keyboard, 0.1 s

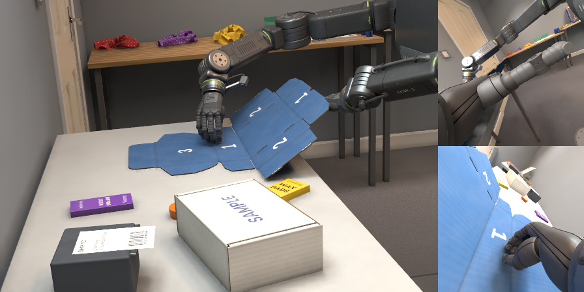R -31 454 1557, 3 99 -11, -18 -10 -98, 7, tips 13 30 104, 18 49 105, 4 49 105, -10 50 102, -23 51 92. L 269 409 1454, 11 89 44, 50 33 -80, 81, tips 103 -2 27, 23 -120 81, 4 -129 85, -15 -122 81, -35 -104 70. Base. Camera 1270, -2 29 96, 100 7 0

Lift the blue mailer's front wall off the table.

R> z10 thumb 0 -1 0 L> d15 r3 s16 little 1 0 2
